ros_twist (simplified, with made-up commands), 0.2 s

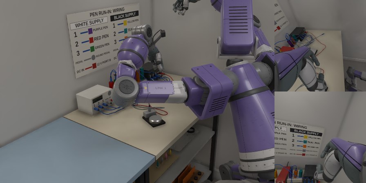R 639 -43 1263, 20 42 -88, 96 8 25, 11, tips 17 28 107, 17 66 108, 7 43 74, -10 40 66. L 328 231 1052, -39 -19 -90, -81 52 25, 15, tips 17 -26 107, 17 -68 108, 6 -44 74, -10 -40 66. Base. Camera -661 815 1456, 84 -38 -40, -43 -90 -5

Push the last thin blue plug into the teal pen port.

right_twist: {linear: {x: 0.000, y: 0.000, z: 0.000}, angular: {x: 0.00, y: 0.00, z: 0.00}}
right_gripper: {position: 0.011}
right_thumb: {thumb_x: 0.000, thumb_y: 0.000, thumb_z: 0.000}
right_index: {index_x: 0.000, index_y: 0.000, index_z: 0.000}
right_middle: {middle_x: 0.000, middle_y: 0.000, middle_z: 0.000}
right_ring: {ring_x: 0.000, ring_y: 0.000, ring_z: 0.000}
left_twist: {linear: {x: 0.000, y: 0.000, z: 0.000}, angular: {x: 0.00, y: 0.00, z: 0.00}}
left_gripper: {position: 0.015}
left_thumb: {thumb_x: 0.000, thumb_y: 0.000, thumb_z: 0.000}
left_index: {index_x: 0.000, index_y: 0.000, index_z: 0.000}
left_middle: {middle_x: 0.000, middle_y: 0.000, middle_z: 0.000}
left_ring: {ring_x: 0.000, ring_y: 0.000, ring_z: 0.000}
cmd_vel: {linear: {x: -0.020, y: 0.000}, angular: {z: -0.19}}
